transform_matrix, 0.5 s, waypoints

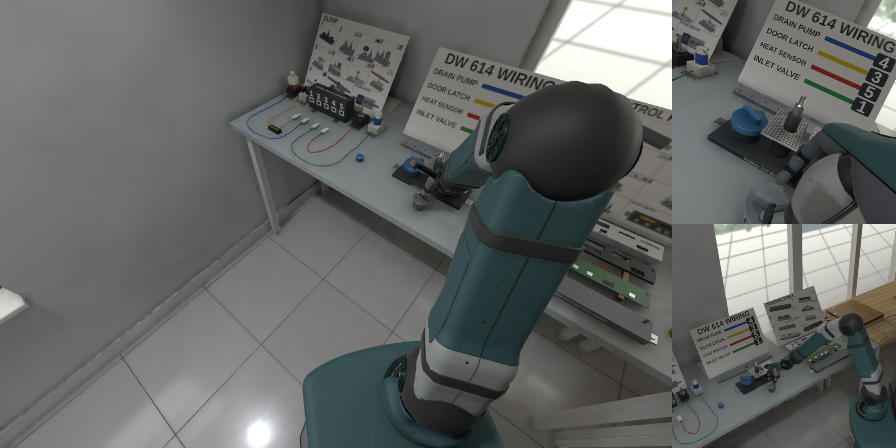R 543 -198 71, 26 22 -94, 64 -77 0, 13, tips 15 27 124, 16 68 125, 6 43 75. Base. Camera 14 160 657, 61 -11 -78, -18 -98 0
matrix: 0.723 0.639 0.264 0.543 0.599 -0.769 0.221 -0.198 0.345 -0.002 -0.939 0.071; gripper: 0.013; thumb: 0.015 0.027 0.124; index: 0.016 0.068 0.125; middle: 0.006 0.043 0.075
base: 0.000 0.000 0.000

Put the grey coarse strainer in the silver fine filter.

matrix: 0.724 0.638 0.263 0.544 0.599 -0.770 0.220 -0.198 0.343 -0.002 -0.939 0.055; gripper: 0.002; thumb: 0.015 0.035 0.124; index: 0.016 0.060 0.125
